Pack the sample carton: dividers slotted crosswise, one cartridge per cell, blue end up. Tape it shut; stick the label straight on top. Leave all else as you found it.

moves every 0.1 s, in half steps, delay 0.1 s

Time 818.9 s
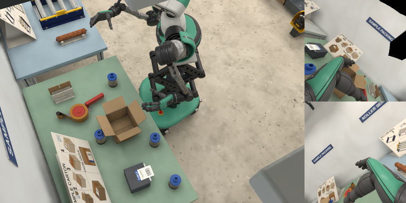C559 R434820576500510401404471497096t515488623i521606624m504606625r487607622l472604602e514878657 L508836458407514535536510593096t515512623i521394624m504394625r487393622l472396602e527762474

hold
B501503503
B502510512
B504521525
B506532538
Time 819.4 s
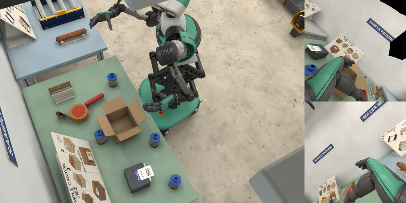C559 R434820569503510401404471494096t515488623i521606624m504606625r487607622l472604602e512878652 L512836454406514531533511594096t515512623i521394624m504394625r487393622l472396602e530762469

B508542549
B508551559
B509558567
R503498498 L503500498 B510563574
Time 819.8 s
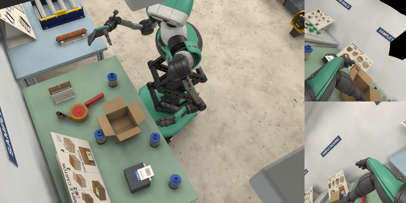C559 R438820530518510402406472479096t515488623i521606624m504606625r487607622l472604602e501878625 L533836428402514516518510598096t515512623i521394624m504394625r487393622l472396602e548762447

B510567578
B510569581
B510569580
B510566578
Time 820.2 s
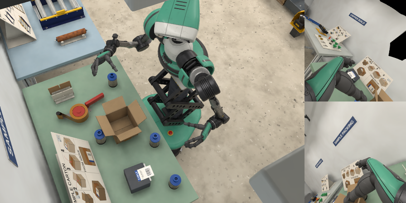C559 R450820484537510408412472461096t515488623i521606624m504606625r487607622l472604602e495878595 L564836402401514497499510599096t515512623i521394624m504394625r487393622l472396602e571762427

B509563573
B509557567
B508550558
B507540548
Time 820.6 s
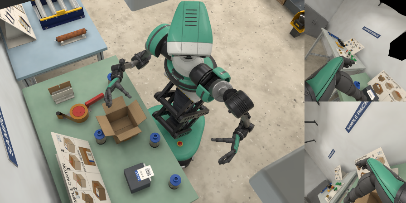C559 R476820436556511418423471443096t515488623i521606624m504606625r487607622l472604602e495878549 L604837381404514476477510597096t515512623i521394624m504394625r487393622l472396602e610762405

B506530536
B505519523
B502509510
hold
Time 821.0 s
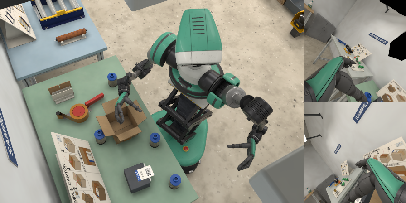C559 R486820422562511422427471438096t515488623i521606624m504606625r487607622l472604602e497878536 L618837376406514469470510595096t515512623i521394624m504394625r487393622l472396602e622762401

hold
hold
hold
hold
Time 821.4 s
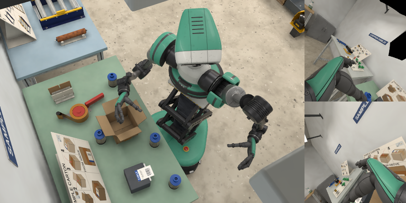C559 R486820422562510422427471438096t515488623i521606624m504606625r487607622l472604602e497878536 L617836377406514469470510595096t515512623i521394624m504394625r487393622l472396602e622762401

hold
hold
E498500
E486500
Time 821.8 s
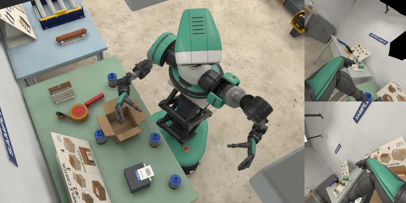C559 R486820423562510422427471438096t515488623i521606624m504606625r487607622l472604602e497878536 L617836377406514469470510595096t515512623i521394624m504394625r487393622l472396602e622762401

E462501
E430502
E397503
E369504
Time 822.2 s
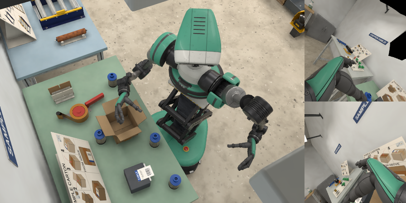C559 R486820422562510422427471438096t515488623i521606624m504606625r487607622l472604602e497878536 L617836377406514469470510595096t515512623i521394624m504394625r487393622l472396602e622762401

E348505
E335505
E332505
E340505
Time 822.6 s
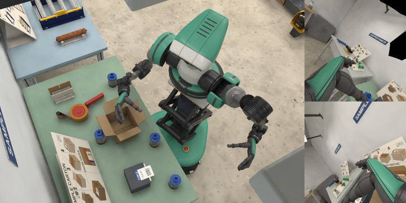C559 R486820422562510422427471438096t515488623i521606624m504606625r487607622l472604602e497878536 L617836377406514469470510595096t515512623i521394624m504394625r487393622l472396602e622762401

E357504
E382504
E414503
E449502
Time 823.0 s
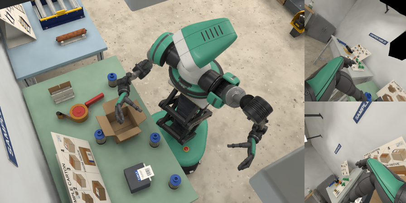C559 R486820422562510422427471438096t515488623i521606624m504606625r487607622l472604602e497878536 L617836377406514469470510595096t515512623i521394624m504394625r487393622l472396602e622762401

hold
hold
hold
hold
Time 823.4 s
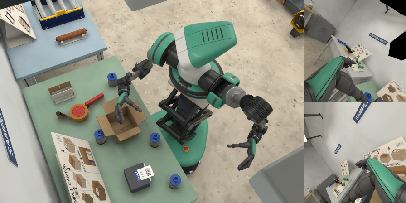C559 R486820422562510422427471438096t515488623i521606624m504606625r487607622l472604602e497878536 L617836377406514469470510595096t515512623i521394624m504394625r487393622l472396602e622762401

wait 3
Rr500498500
Ri501500500m501500500r500475500l501490505
Ri502500500m502500500r501445484l504460505
Ri502500500r502442458l507438483
Rr502464448l506450456
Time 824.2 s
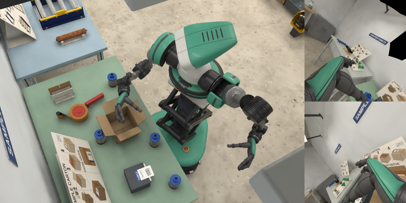C559 R486820422562510422427471438096t515488623i522605624m505606625r488576620l473588609e497878536 L617836377406514469470510595096t515512623i521394624m504394625r487393622l472396602e622762401

Rr501489463l503478457
Rr501499485l500498475
Rr501500496l500500494
R498500502t500503501i500494501m500497500l500500496 L502498496501502494500
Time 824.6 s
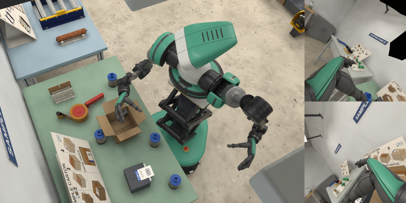C559 R486820422562510422427471438096t515488623i523606624m506606625r490540567l479539563e497878536 L617836377406514469470510595096t515512623i521394624m504394625r487393622l472396602e622762401

R485504510502500496500t500509501i500488501m500491500r500500499 L516494480501512476500
R468510519505502494500t500512501i501486501m500488500 L531486459501524452500
R457514525507504491500t500512500i501488500m500488500 L541476438504532428500
R451516529509504491500t500511500i500489500m500488500 L541466424506536412500
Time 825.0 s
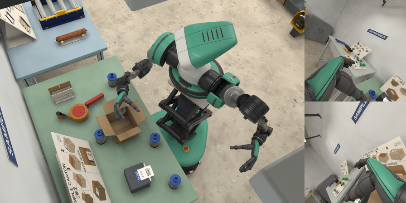C559 R483821424562511422426474438084t515496624i523593626m506598625r490540566l478539560e497877538 L621836374407529477480514597096t515512623i521394624m504394625r487393622l472396602e616760401

R446518532511506491500t500512500i500489500m500488500 L535458417508536406500
R444518536511506491500t500514500i500489500m501488500 L527458419513532405500
R441518538513508489500t500512500i500488500m501488500 L521462422514526407500
R439518540513510489500t500510500i500488500m500488500 L514466425515522405500
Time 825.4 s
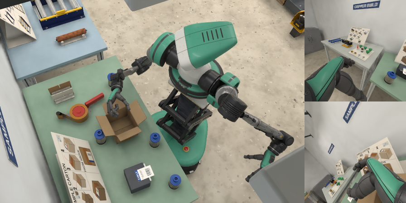C559 R472825431559512420422483439054t515512624i524579626m506582625r490540566l478539559e495875544 L629830359440580501513509599096t515512623i521394624m504394625r487393622l472396602e592762402

R437518541515514492500t500509500i500494500m500488500 L512472429515518405500
R437518543517516492500t500508500i500495500m500495500 L510478431515516401500e401604489
R437516545517518492500t500503500i500498500m500496500e494488517 L510482433515514399500e408658474
R435518545519520492500m500499500e491486523 L508486432513512397500e429702468
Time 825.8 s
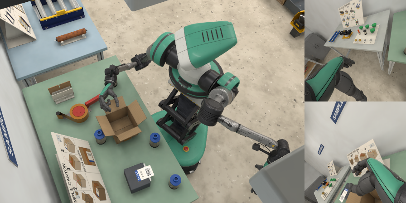C559 R460828439553517417416494445030t515524624i524568626m506569625r490540566l478539559e494873550 L634825345503599516525483595096t515512623i521394624m504394625r487393622l472396602e571776401

R435518545519522492500t500504499i500497499m500496499 L502490432512514395500e458706481
R437516545521524494500t500502500i500500499m500499500 L498492431510518390500
R438516547521526494500t500504499i500498499m500498499 L493490433506522390500
R438514547523528494500t500500501i500501500m500501500 L489488434504526390500
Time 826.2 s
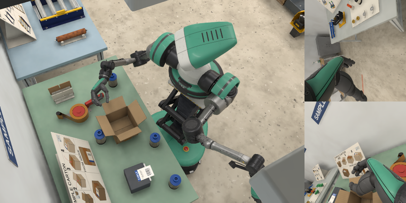C559 R446833448541525413409506459024t515527624i524565625m506566625r490540566l478539559e492870555 L637821331570569521513459590096t515512623i521394624m504394625r487393622l472396602e561813398

R440516548523530494500 L483490436504530390500
R441516546523532496500 L479492437504534392500
R443516544523534496500 L474494443504538394500
R445516542525536497500t500500499 L471494451506540394500
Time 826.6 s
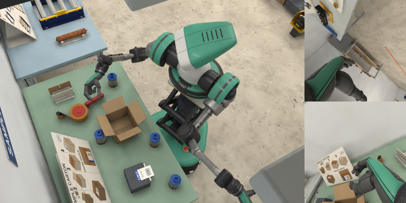C559 R431837459522539411403515483025t515527625i524566625m506567625r490540566l478539559e489865560 L633816315600492500496452588096t515512623i521394624m504394625r487393622l472396602e564846407

R447516542525538497500 L466492458508542396500
R447518540525540497500 L463490468510542396500
R447518538525540497500 L458488477509542398500
R452518537523538496500 L457484487511540403500
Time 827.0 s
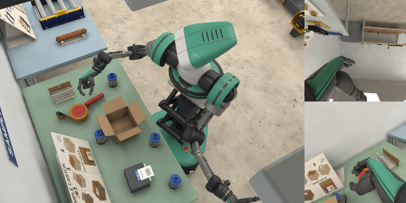C559 R419841467500553415402519512024t515527624i524566625m506567625r490540566l478539559e485861561 L624813306567431471488452587096t515512623i521394624m504394625r487393622l472396602e578867417

R463516528518530498500 L462482496509532420500
R472514521514524498500 L469480507505524438500e459488522
R476512517512520497500 L471484509506520448500e432468513
R474510517510518497500 L465488508508520451500e465484508
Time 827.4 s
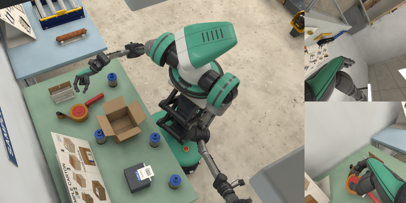C559 R411844473485563424407518533025t515527624i524566625m506567625r490540566l478539559e481858561 L614810304517412457483454587096t515512623i521394624m504394625r487393622l472396602e575868422

R468518521515524496500 L456490511511524437500e543528509
R463520526519532496500 L443486520511530419500e608556510
R459522528521536496500 L434484529514532409500e656560509
R457526527521536496500 L426486536514530407500e681542502
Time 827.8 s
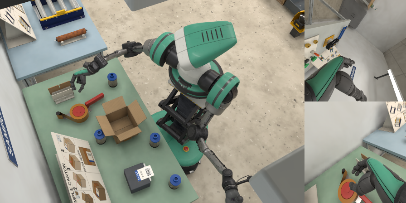C559 R404849478474571435416516552025t515527624i524566625m506567625r490540566l478539559e476853559 L601808307468419451478457587096t515512623i521394624m504394625r487393622l472396602e591876424

R455528527521534494500 L423488542512528409500e664516492
R457528525519532494500 L420490545512526413500e633492481
R459530524517530494500 L424492550512524415500e606476470
R459528522517528496500 L428490554509520417500e593464460
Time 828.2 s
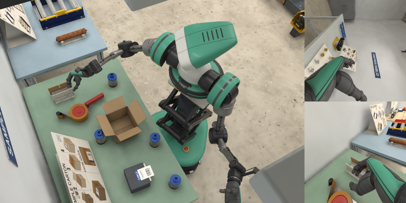C559 R395855484463580452431511571025t515527624i524566625m506567625r490540566l478539559e470850554 L584809315420459455469464588096t515512623i521394624m504394625r487393622l472396602e618876421

R464528520517526496500 L431490559507518416500
R466528516515524496500 L432490565505516418500
R468526515513520495500 L436498571503514416500
R470526515513518495500 L441504578501510418500
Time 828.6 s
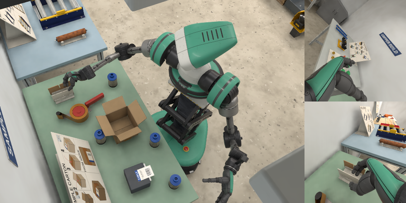C559 R387861488460586468445505583025t515527624i524566625m506567625r490540566l478539559e467849547 L570810327408512464462479590096t515512623i521394624m504394625r487393622l472396602e633865410

R472522513511516495500 L453510575500508426500
R477520509509514495500 L467514565499506439500
R485512506506508499500 L481512540498504464500
L492506517500502484500
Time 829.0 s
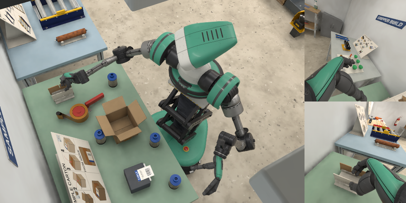C559 R382865491460589479454501589025t515527624i524566625m506567625r490540566l478539559e465849541 L563814341422554467460498592096t515512623i521394624m504394625r487393622l472396602e641853402

hold
hold
hold
R498518500t500504500i500497500m500496500
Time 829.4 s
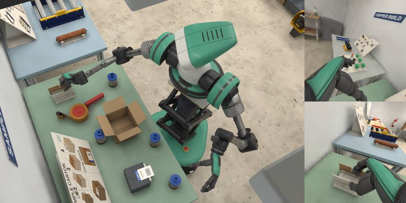C559 R381866491459589479454500589025t515527624i524566625m506567625r490540566l478539559e465849541 L562815342424556468460499592096t515512623i521394624m504394625r487393622l472396602e641852402

R496534498
R496544498i500497500e504508500
R498540498t500506499i499498500m500497499e504506502
R500540500t500500501i500500501m500499500
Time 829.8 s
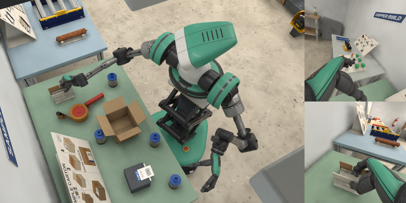C559 R381871491459589479454500589018t515530624i524563625m506563625r490540566l478539559e466850541 L562815342424556468460499592096t515512623i521394624m504394625r487393622l472396602e641852402

R500536500t500503499i500499499m500498499
R500522502t501511496i499494498m499494498r500500497l501501498
R500508500t500499500i500499500m500501501r500500501l501501500
Rr500500501l500500501
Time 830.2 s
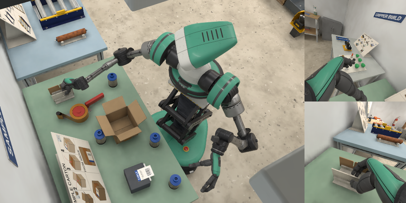C559 R381878491459589479454500589005t516538622i523559624m506558623r490540564l479539558e467852542 L562815342424556468460499592096t515512623i521394624m504394625r487393622l472396602e641852402

Ri501503501
hold
hold
Rt500502500i500498500m500497500
Rt500504500i500496500m500495500
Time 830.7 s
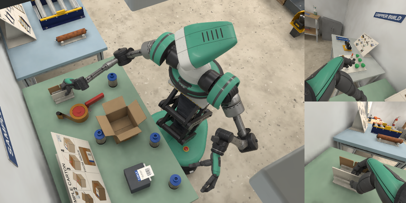C559 R381878491459589479454500589016t515532624i524562625m506562625r490540566l478539560e467852542 L562815342424556468460499592096t515512623i521394624m504394625r487393622l472396602e641852402

Rt500504500m500495500
Rt500504500i500496500m500495500
Rt500503500i500496500m500495500
Rt500503500i500496500m500494499
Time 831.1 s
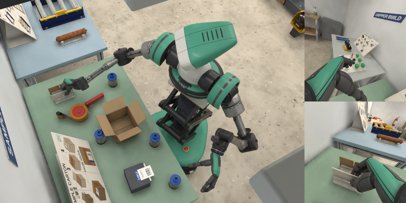C559 R381878491459589479454500589005t515536624i524557625m506556626r490540566l478539560e467852542 L562815342424556468460499592096t515512623i521394624m504394625r487393622l472396602e641852402

Rt500503500i500495500
Rt500499500i500495500m500499500
Rt500503499i499499499m500498499
Rt501510496i499498498m499495497r500500498l501501498
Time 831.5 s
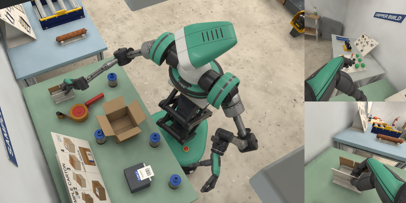C559 R381878491459589479454500589001t515537625i524553626m507553626r490540566l478539560e467852542 L562815342424556468460499592096t515512623i521394624m504394625r487393622l472396602e641852402

Rt502517494i498496498m499492496r500500497
Rt502516494i499494498m499492496l501500497
R500494500r500500497l500500497
R500470500t501514495m499491496r500500497
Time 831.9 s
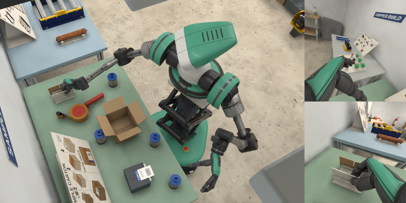C559 R381878491459589479454500589000t515539623i524553625m506553625r490540563l479539557e467852542 L562815342424556468460499592096t515512623i521394624m504394625r487393622l472396602e641852402

R500444500r500500497l500500498
R500424500r500500497l501501498
R500418500
R498426504500492500500i498494497r500501497l500501498
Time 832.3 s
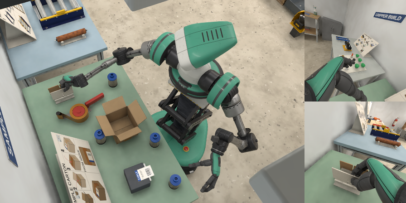C559 R381869491459589479454500589000t515539624i524553625m506552625r490540560l479540554e466849541 L562815342424556468460499592096t515512623i521394624m504394625r487393622l472396602e641852402

R495444506500484498500e490474517
R491468511500476498500
R488482515500470500500r499501499l500501498
R488494517500464500500
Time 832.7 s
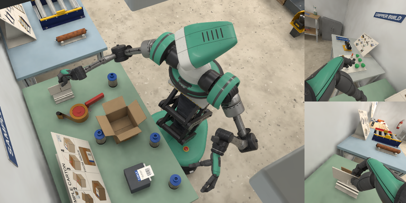C559 R379857492463589475444500583000t515539624i523553625m506552625r490541557l479541552e464844546 L562815342424556468460499592096t515512623i521394624m504394625r487393622l472396602e641852402

R486498515498460500500
R486500515498460500500r500501499
R486500515500460500500
R486500517500462500500
